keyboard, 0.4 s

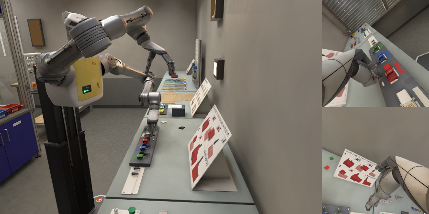R -12 141 1014, 0 100 0, 95 0 -32, 104, tips 9 -10 133, 25 112 135, 7 113 135, -11 113 131. L -72 553 1221, 1 100 -5, 10 5 99, 0, tips 16 -38 135, 18 -59 136, 7 -48 68, -11 -47 61. Base. Camera 1475, -1 30 95, 100 3 0

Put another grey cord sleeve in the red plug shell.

L> a6 r1 w14 thumb -1 5 1 index -1 -3 1 middle 0 1 1 ring 0 1 1
